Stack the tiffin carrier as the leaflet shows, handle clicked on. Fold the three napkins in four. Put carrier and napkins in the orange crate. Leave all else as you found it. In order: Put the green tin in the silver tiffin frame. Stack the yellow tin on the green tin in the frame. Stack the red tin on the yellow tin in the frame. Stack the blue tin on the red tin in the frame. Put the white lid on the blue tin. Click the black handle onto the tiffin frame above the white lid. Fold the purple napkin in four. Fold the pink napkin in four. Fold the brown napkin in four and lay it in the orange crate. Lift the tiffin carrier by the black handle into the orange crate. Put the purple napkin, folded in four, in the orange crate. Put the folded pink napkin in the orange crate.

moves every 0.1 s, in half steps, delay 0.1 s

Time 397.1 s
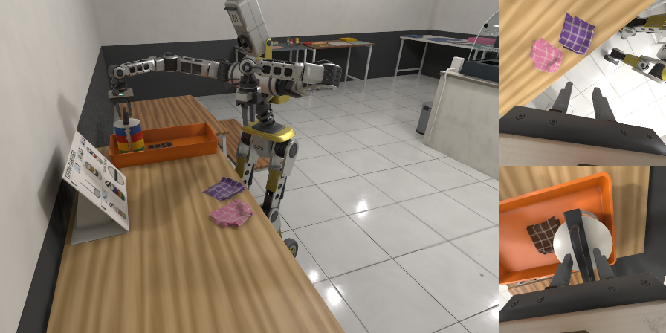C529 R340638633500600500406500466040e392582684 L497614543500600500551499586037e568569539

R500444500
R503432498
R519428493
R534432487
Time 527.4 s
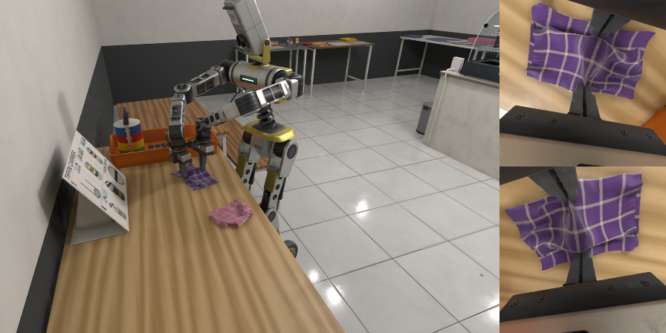C529 R422685566506600505566500425002e416609632 L441684582491599492433500574003e496595548

R504442507500504500500 L505442504502504499500
R502440508500506500500 L506442503502506499500
R502440511500510500500 L508442502500510500500
R504442514502514499500 L512444505500514500500
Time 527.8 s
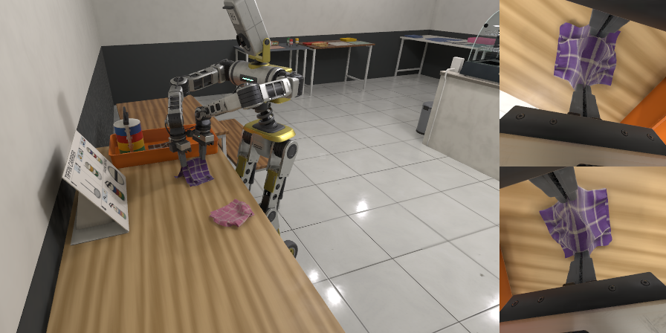C529 R423672567505600504564500423002e412601635 L442672583491599493436500577003e498588546

R506444518502518499500 L513446506500518500500
R505452516500516500500e484466516 L510452506500516500500
R504460514500514500500 L509460504500514500500e513474495
R504470511500510500500 L509470504500510500500e510476497
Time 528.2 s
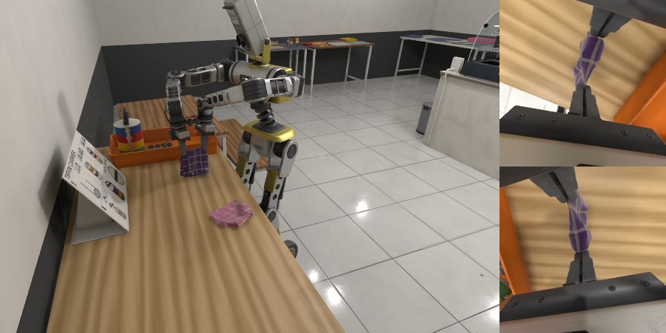C529 R424660570506600504555500416002e408594638 L444660584490599493445500583003e502582544

R502478508500506500500 L505478501500506500500e506482499
R500492504502504499500 L503492501
L500496500500502500500
hold
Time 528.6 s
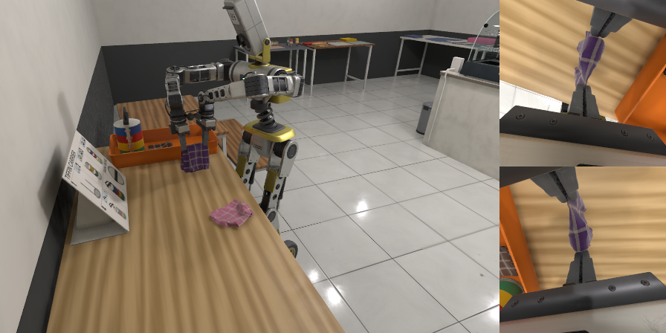C529 R424655572506600504550500413002e407591640 L445655584489599494449500586003e504578543

hold
hold
hold
hold
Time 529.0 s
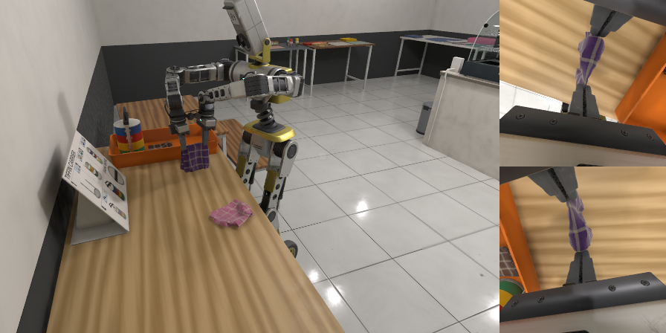C529 R424655572506600504550500413002e407591640 L445655584489599494450500586003e504578543

hold
hold
hold
hold
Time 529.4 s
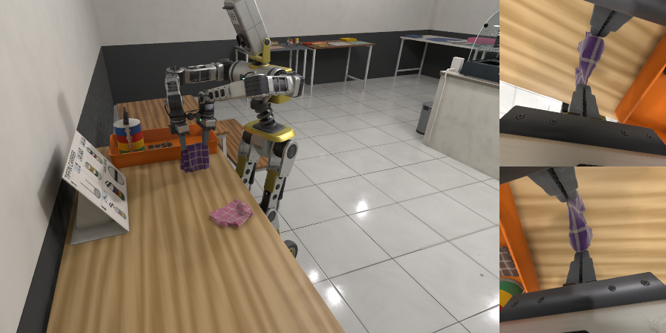C529 R424656572506600504550500413002e407591640 L445655584489599494450500586003e504578543

hold
hold
hold
hold
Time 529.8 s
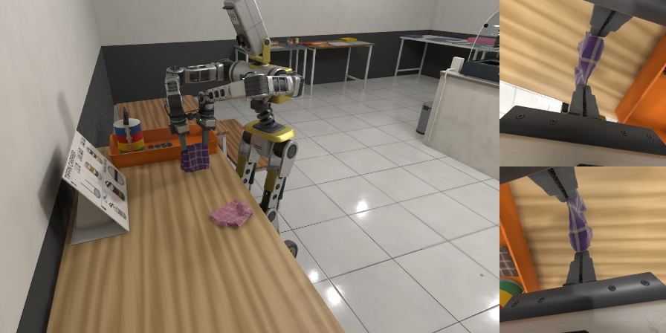C529 R424656572506600504550500413002e407591640 L445655584489599494450500586003e504578543

hold
hold
R500496507500504500500 L502496503500504500500
R499492514500510500500 L504492507502510499500
R500486523501516502500 L507486512503516501500
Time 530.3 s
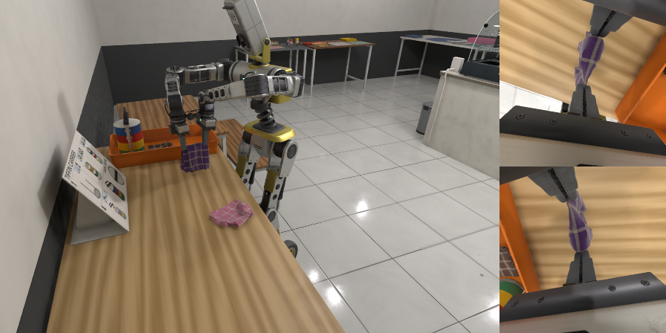C529 R424656572506600504550500413002e406591641 L445655584489599494450500587003e504578543

R499482531503520501500 L509482516503520501500
R501476541503526501500 L511476519503526501500
R502472547504530502500 L510472522503530501500
R504470551505532501500 L511470523504532502500
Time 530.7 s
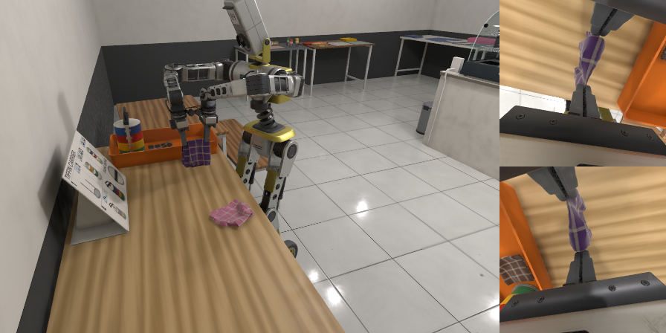C529 R424652579506600504536502407002e403588646 L447651588488599498464498593003e505577543

R504470551504534500500 L510470522505534501500
R505470553504534500500 L509470523504534500500
R505470553504532500500 L509472523504532500500
R507470552504532500500 L507472524504532500500e503488501
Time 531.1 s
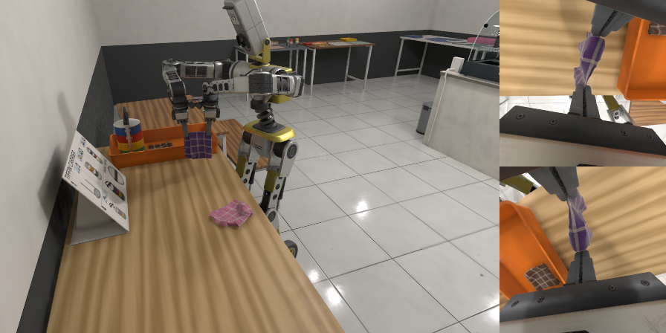C529 R425646588507600505515504401002e399584655 L449646592487599503484495599003e507575542

R507472552504532500500 L506472522504532500500
R507476552506532499500 L504474523504532500500
R508482553506532499500 L504480523504532500500
R509488552504532500500 L504490523504534500500
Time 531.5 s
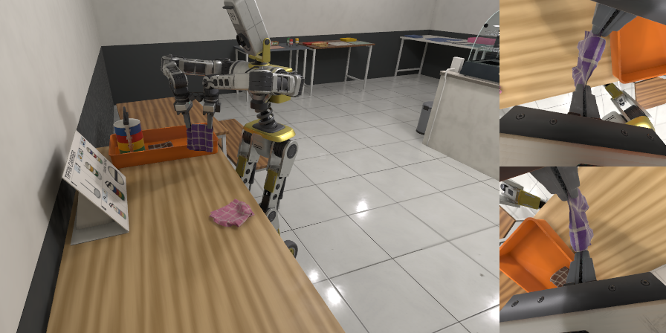C529 R426639601508599507488508401002e396581665 L451639597489599510511492599003e508574542

R511496551504532500500 L504498523503534498500
R513500550505534497500 L502500524503532498500
R512500549505532497500 L501500522503530498500
R512500544503528498500 L500500521503528498500
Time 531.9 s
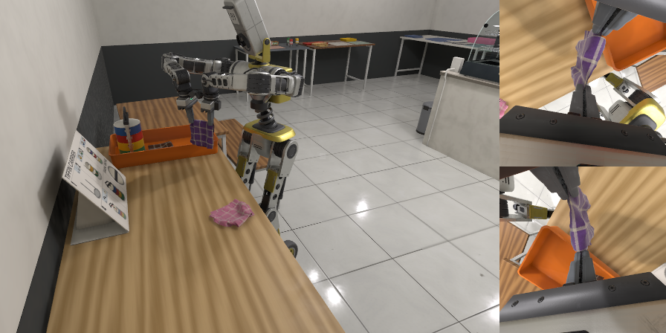C529 R428638612511599508465511407002e395581674 L451638602493599515535489593003e505576543

R509500536503524498500 L501500518503524498500
R506500527503518498500 L501500513502518499500
R506500518502512499500 L498500508502512499500
R503500510
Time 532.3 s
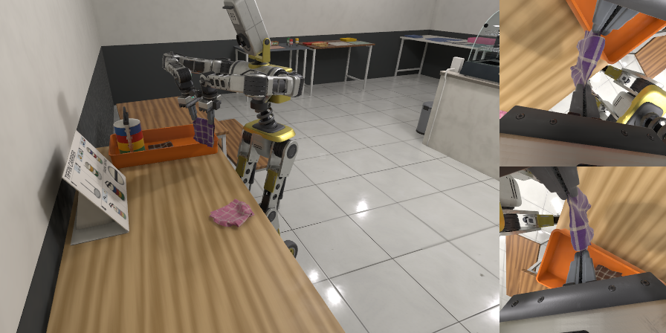C529 R430638620514599508449514415002e394581682 L452638606497598518551486585003e503577544

hold
hold
hold
B500500499
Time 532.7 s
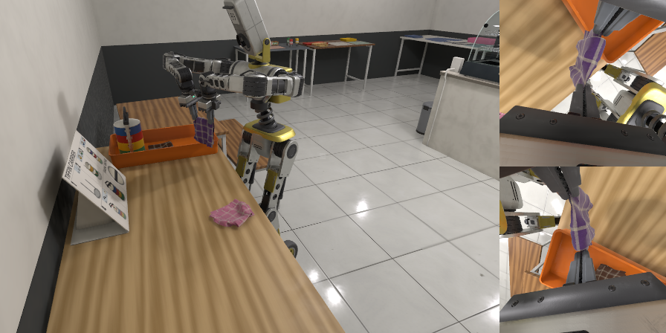C529 R431638621514599508447514416002e394581683 L451638607498598518553486584003e502578544

B500500493
B500500482
L501500502 B500500469
R499500503 L499500503500502500500 B500500457
